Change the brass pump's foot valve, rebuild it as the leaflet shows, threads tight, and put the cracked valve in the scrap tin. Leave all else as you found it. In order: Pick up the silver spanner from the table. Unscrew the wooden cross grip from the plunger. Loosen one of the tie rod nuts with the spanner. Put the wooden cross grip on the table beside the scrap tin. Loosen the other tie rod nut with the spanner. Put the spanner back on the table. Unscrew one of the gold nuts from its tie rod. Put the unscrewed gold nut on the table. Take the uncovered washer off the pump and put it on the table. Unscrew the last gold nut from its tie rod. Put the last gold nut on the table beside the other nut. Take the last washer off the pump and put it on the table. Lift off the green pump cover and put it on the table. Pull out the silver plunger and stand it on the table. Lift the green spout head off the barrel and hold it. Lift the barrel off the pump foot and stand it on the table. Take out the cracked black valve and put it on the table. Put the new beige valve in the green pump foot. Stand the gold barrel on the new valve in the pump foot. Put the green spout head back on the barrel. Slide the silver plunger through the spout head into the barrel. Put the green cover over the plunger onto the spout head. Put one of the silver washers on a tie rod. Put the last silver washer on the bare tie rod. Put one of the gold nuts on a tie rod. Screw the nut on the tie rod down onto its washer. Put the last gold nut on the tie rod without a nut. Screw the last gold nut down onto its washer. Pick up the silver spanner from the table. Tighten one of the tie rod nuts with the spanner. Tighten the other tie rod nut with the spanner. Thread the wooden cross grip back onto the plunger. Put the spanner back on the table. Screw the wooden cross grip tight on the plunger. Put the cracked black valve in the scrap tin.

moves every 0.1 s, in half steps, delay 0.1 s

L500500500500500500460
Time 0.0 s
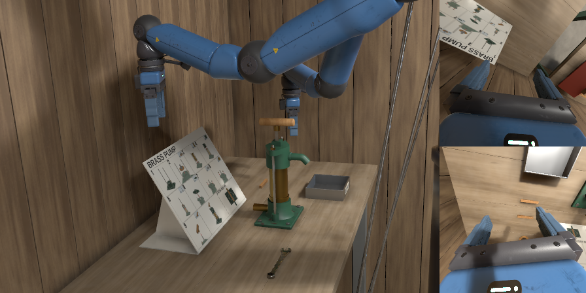C516 R560634746500600500494500400094e581576669 L454583600500600500494500400094e519542557

L505506498500498500460
L514514497500492500460
L532534495502484501500
L548554493501476503460
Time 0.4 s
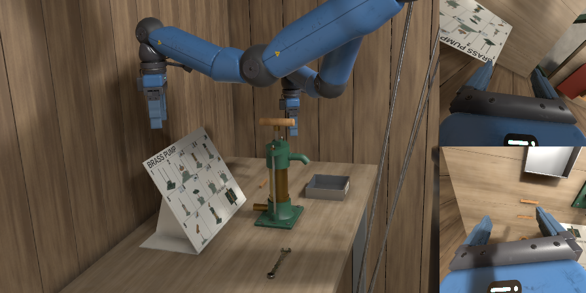C516 R560634746500600500494500400094e581576669 L456585599500600500498500400075e520544557

L562568490500470500500
L571574489500466500500
L576576487500464500500
L579576486499464497500
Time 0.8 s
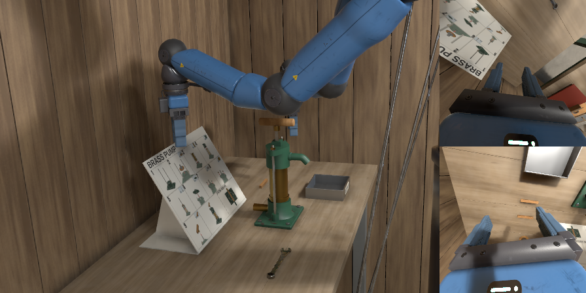C516 R560634746500600500494500400094e581576669 L470600597499600500522501402043e531560553

L579576486499464497500
L577576485499464497500
L577576485500464500500
L577576485500464500500
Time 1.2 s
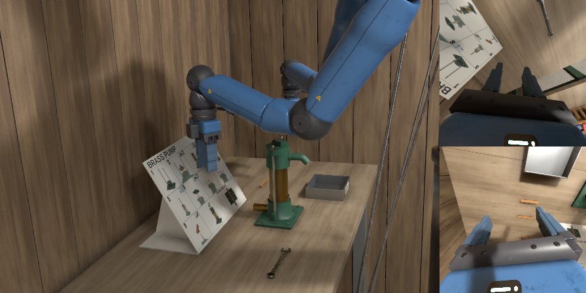C516 R560634746500600500494500400094e581576669 L487617594500600500548500412043e546574546

L579578486500464500500
L576578487500464500500
L576576487500464500500
L574576486501464498500
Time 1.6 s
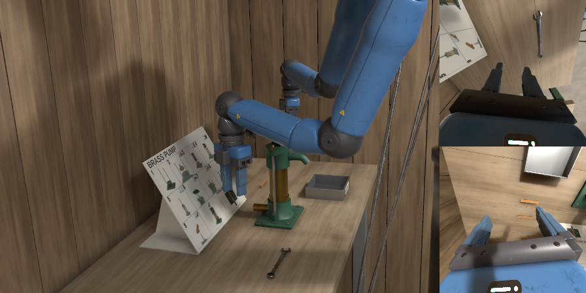C516 R560634746500600500494500400094e581576669 L504634591500600499570500429043e560583538

L574578486501464498500
L576578487500464500500
L572576487502468501500
L563574488502470501500
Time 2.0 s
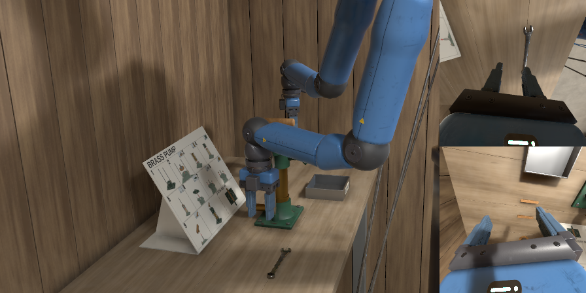C516 R560634746500600500494500400094e581576669 L520651588500600500587500450043e572588530

L547568490500476500500
L529556497500486500500
L514542497
L504532500
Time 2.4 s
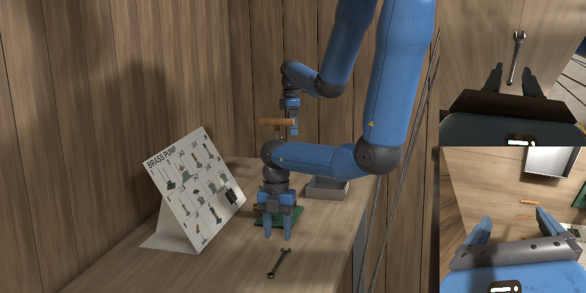C516 R560634746500600500494500400094e581576669 L529665587500600500593500464043e577589526

L500520500
hold
hold
L503498499500498500500
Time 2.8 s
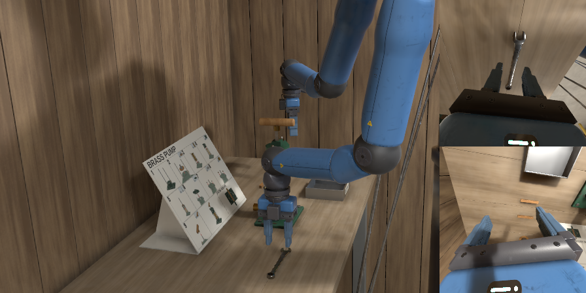C516 R560634746500600500494500400094e581576669 L529669587500600500593500463043e577589526

hold
L500500500
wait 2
L500500500
L502508501500502500500
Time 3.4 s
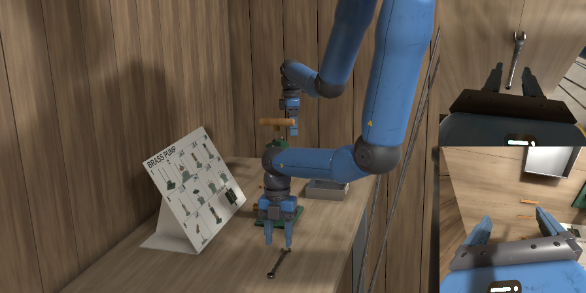C516 R560634746500600500494500400094e581576669 L529669587500600500593500464043e577589526

L504516501500504500500
L503530503500504500500
L503540503500504500500
L502542501
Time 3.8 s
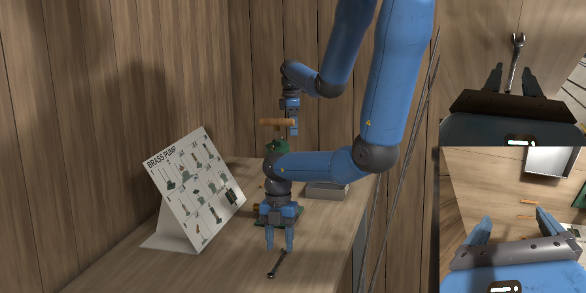C516 R560634746500600500494500400094e581576669 L530674587500600500592500462043e576589527

L500538500
L500528500
L500516500
L501508498
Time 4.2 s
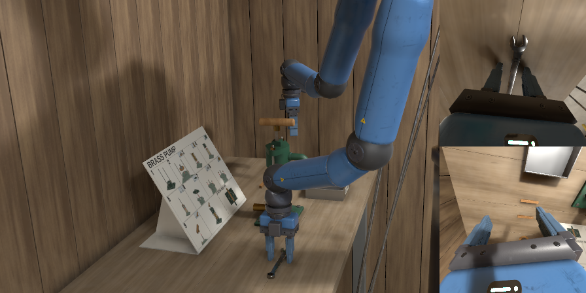C516 R560634746500600500494500400094e581576669 L530681587500600500592500461043e574588530

hold
L501506498500500500460
L501506498500500500460
L501506498500500500460
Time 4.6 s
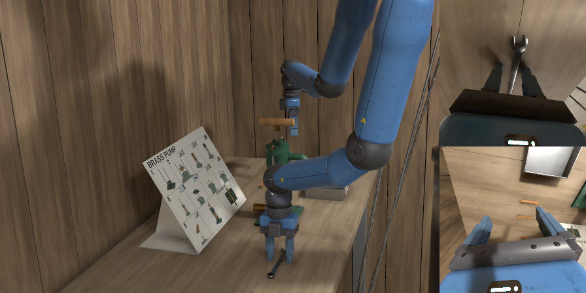C516 R560634746500600500494500400094e581576669 L530681587500600500592500461043e574588531

L501506498500500500462
hold
L501506498
hold
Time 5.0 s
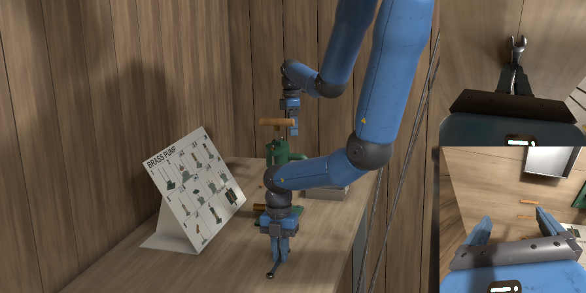C516 R560634746500600500494500400094e581576669 L530681587500600500592500462013e574588530

hold
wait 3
R498498488 L501492498
R499498474500498500500 L501478498
R498500450500496500500 L496464494
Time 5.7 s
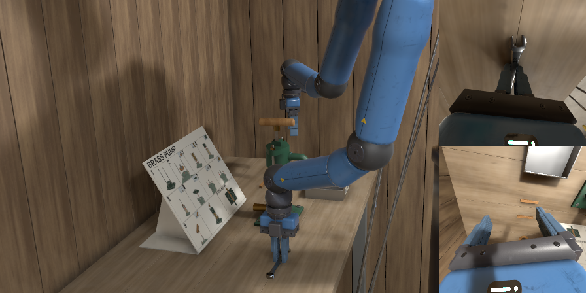C516 R560634745500600500494500400094e581577668 L530681587500600500592500461013e574588530

R498500428500494500500 L489456485500498500500
R497500415500492500500 L473448464500492500500
R497500411500492500500 L457442444500488500500
R497500419500494500500 L447444432500486500500
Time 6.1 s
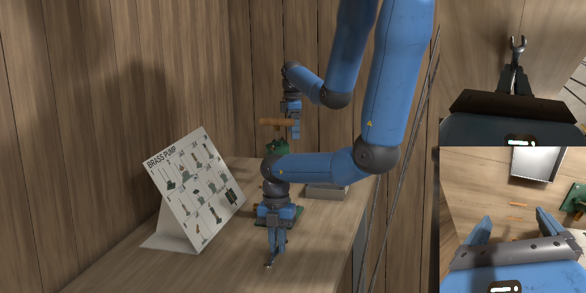C516 R559634731500600500498500400094e583583655 L527671583500600500593500464013e577589525

R498500435498494499500 L441446427498484499500
R498500456 L438448422498484499500
R500502474 L438448424498484499500
R501502487500498500500 L438448424497484501500
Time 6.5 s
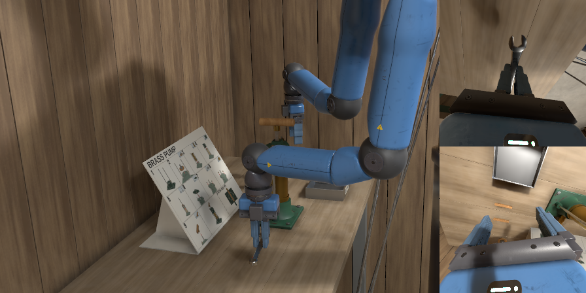C516 R559634716500600500502500400094e586587642 L515659567501600501597500475013e578590520

L438448424497484501500
R500500500 L438448422500484500500
L436446421500482500500
L436446421497482501500
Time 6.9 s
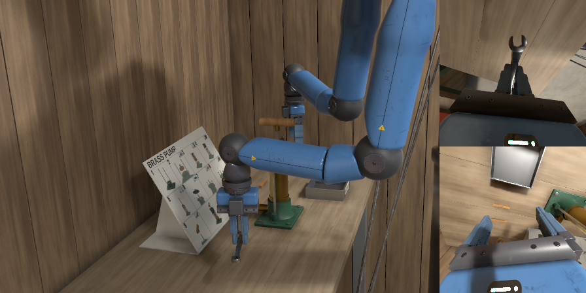C516 R559634715500600500503500400094e586588641 L501648551500600501599500487013e575589519

L436448421497484501500
L438448422498484499500
L439448425498484499500
L445452431498486499500
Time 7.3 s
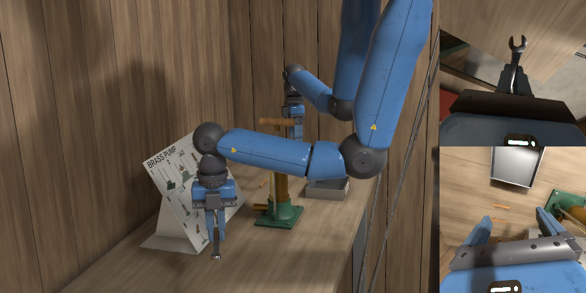C516 R559634715500600500503500400094e586588641 L488636533500600501600500500013e566588518

L454460441500488500500
L467472459499492502500
L481482477497494501500
L491490490
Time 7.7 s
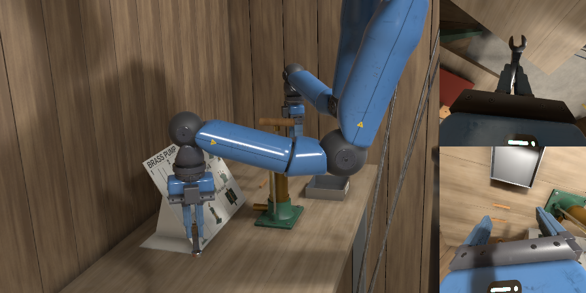C516 R559634715500600500503500400094e586588641 L478628521500600501600500508013e556585516

L499496497500500500500
hold
hold
L500500500
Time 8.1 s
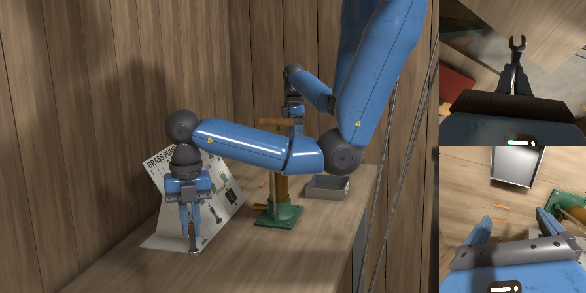C516 R559634715500600500503500400094e586588641 L477627520500600500600500509013e555584516

B497498498
B493493494
B487488490
B482484486
B477481482
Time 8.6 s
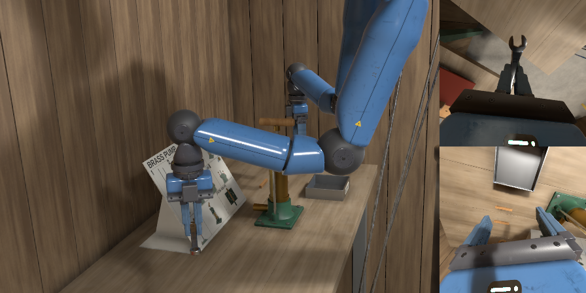C516 R564634718501600501502501400094e590588644 L478628524501600501600499508013e557584519

B474477478
B470474475
B467472473
B465470472
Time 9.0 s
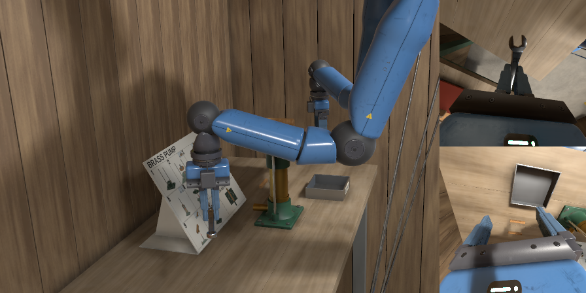C516 R586634730500600500495500400094e607588654 L489627542500600500600500501013e566584532

B464469471
B462468470
B462468469
B464469470
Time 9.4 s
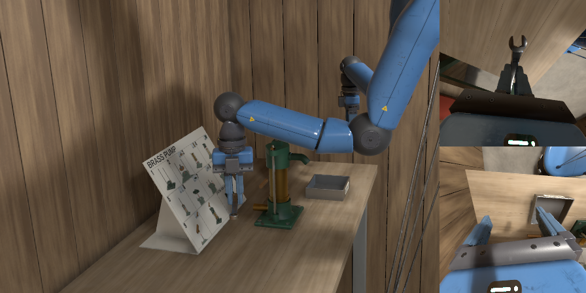C516 R618634744501600500486500401094e632588666 L504627565500600500600500492013e580584548

B466471472
B468473474
R496498497500500500500 B471475476
B475478479
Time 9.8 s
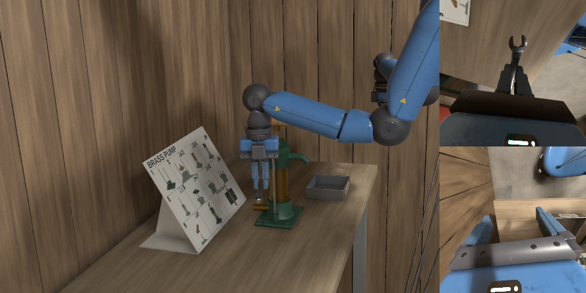C516 R650634754500600500478500403094e657588675 L521627586500600500599500484013e595584562

B479482483
B483486487
B489490491
B494494495
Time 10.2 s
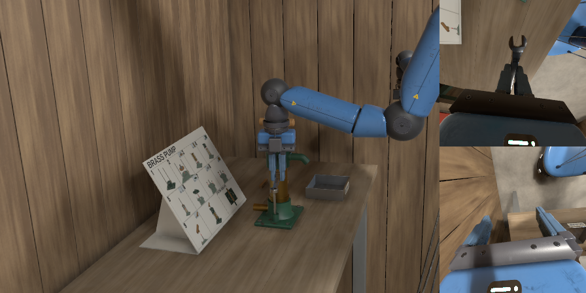C516 R670634759500600500472500404094e673588680 L532627599500600500598500478013e605584570

hold
hold
hold
hold
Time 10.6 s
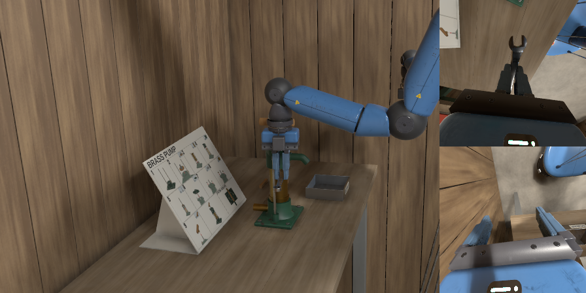C516 R673634760500600500472500404094e675588681 L534627600500600500597500478013e606584572

hold
hold
R490496493500500502460 L504498500500514502500
R475490483500500502460 L504498500500532502500
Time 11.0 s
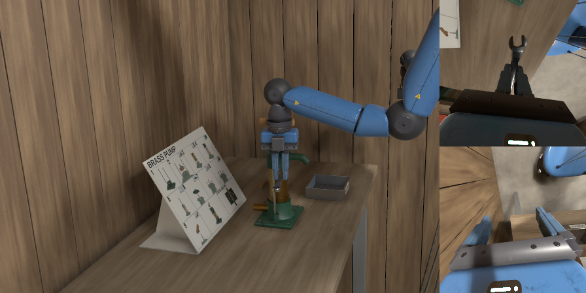C516 R673634760500600500472500404094e675588681 L534627600500600500597500478013e606584572

R454482467502502504460 L504496498502556502500
R434474454502502506500 L508494498502578504500
R423470446500502508460 L510492499500592506500
R417470443502502508460 L512492499500596506500
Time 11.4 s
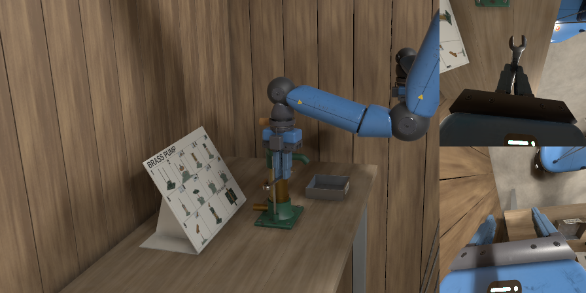C516 R663630753497600501471500404069e674589675 L535626600498600501581502441013e609585571

R413470443503502510460 L514492501500598506500
R413472443503500510460 L512492501498598508500
R413472441503500510500 L512494501496598508500
R411470441503502512500 L512494499496598508500
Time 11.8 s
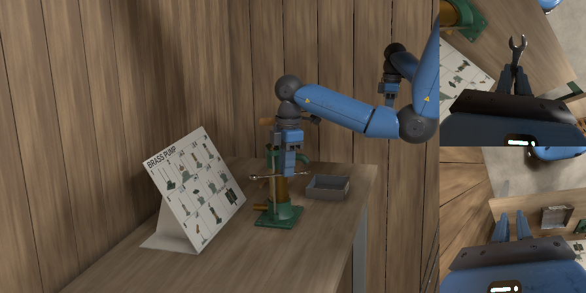C516 R645624741491600503470501405012e674590667 L538625600494600503519504402013e613587570

R411470441501502512500 L512492499496598508500
R413470441501502512500 L512492499493598510500
R413470441501502510500 L512492501491598510500
R413468441499502510500 L512492501491596510500
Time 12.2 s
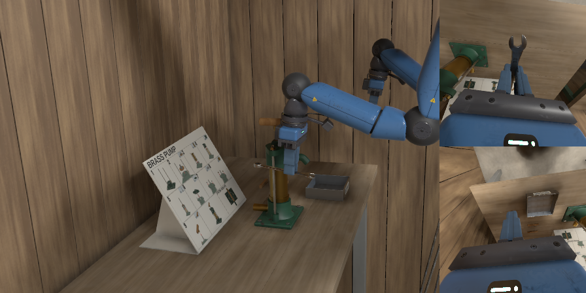C516 R626617728484598506468501405000e675590662 L540623600491599505448499415013e617588568

R413468443499502510500 L512492499491596510500
R413468443499500510500 L512494499491598512500
R411466441499500512500 L512494501489598511500
R411466441499502512500 L512492501487596511500
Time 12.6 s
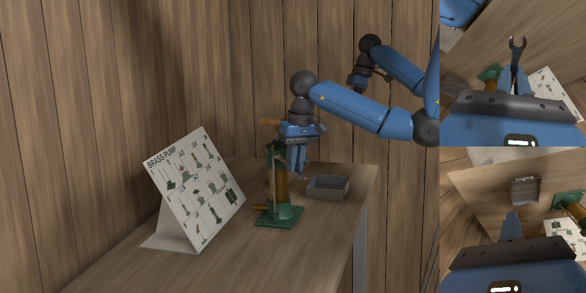C516 R607611715478597507467499405000e673590663 L543622600487599507404489473013e620589567

R413466443499502510500 L510492499487596513500
R413468443500502508500 L512492499487596513500
R411468441500500508500 L512492501485598513500
R411466441497500510500 L512492501485596513500
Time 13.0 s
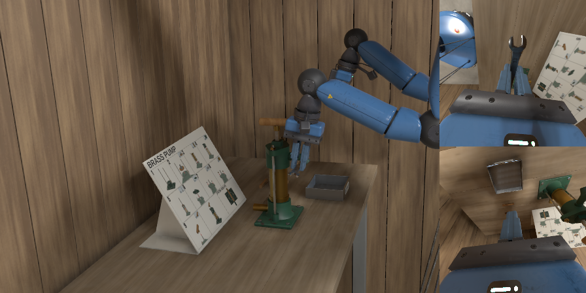C516 R588604702471595508466497406000e665589666 L545620600483598508412481545013e624589565

R413464441498502508500 L512494499485596513500
R415464441498502508500 L512492499483594515500
R415464441 L510494499483588515500
R415464441500500506500 L508494500485576513500
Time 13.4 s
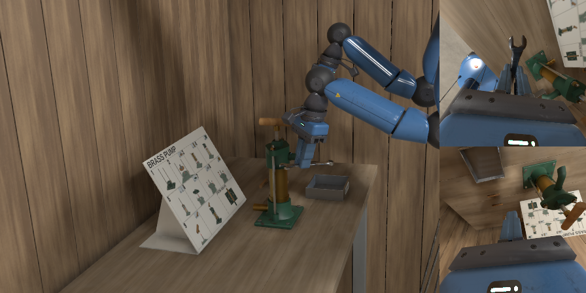C516 R569596689466594507465495406000e652587667 L548619600479597510467483593013e628590564

R417464441 L508496500490554507500
R419466441498502502500 L506496500494534506500
R425472446 L502498500496516502500
R436482454498500502500 L500498500498506500500
